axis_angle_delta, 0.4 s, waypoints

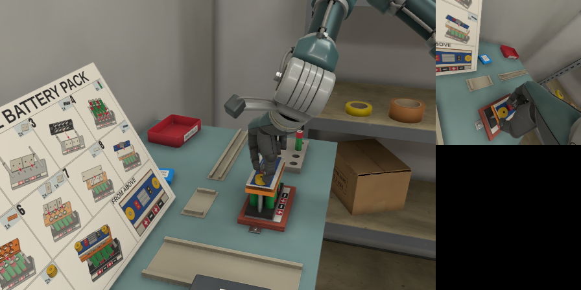R 450 -41 115, 0 -1 -100, 59 -81 1, 20, tips 15 23 124, 15 71 125, 6 44 74, -10 41 66, -21 39 59. Base. Camera 289 666 517, 30 -85 -44, -94 -33 0

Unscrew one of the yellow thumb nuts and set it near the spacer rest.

position: 0.0 0.1 -0.9; rotation: 0.28 0.46 0.84 0.1; gripper: 1.2; thumb: 0.0 0.5 0.0; index: 0.0 -0.7 0.0; middle: 0.0 0.0 0.0; ring: 0.0 0.0 0.0; little: 0.1 0.0 0.0
base: 0.0 0.0 0.0
